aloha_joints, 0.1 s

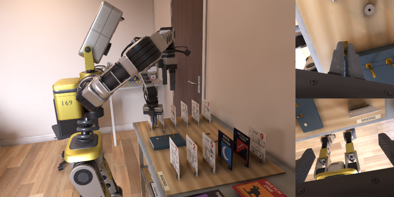R joints 131 39 -101 104 -56 98 -116, 375 -148 400, 0 0 -100, 0 -100 0, 110. L joints 98 35 -119 120 -102 74 -29, 363 151 100, 8 15 -99, 90 -44 0, 5. Torso joints 465. Base. Camera 127 -1043 604, 16 95 -27, 98 -18 -5
[1.714, 0.608, -2.075, 2.091, -1.775, 1.294, -0.512, 0.04, 2.293, 0.685, -1.762, 1.809, -0.969, 1.711, -2.029, 1.00, 0.465, 0.000, 0.000, 0.000]

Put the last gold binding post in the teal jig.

[1.701, 0.463, -2.010, 2.027, -1.700, 1.338, -0.345, 0.00, 2.292, 0.685, -1.762, 1.811, -0.970, 1.709, -2.027, 1.00, 0.466, 0.000, 0.000, 0.000]
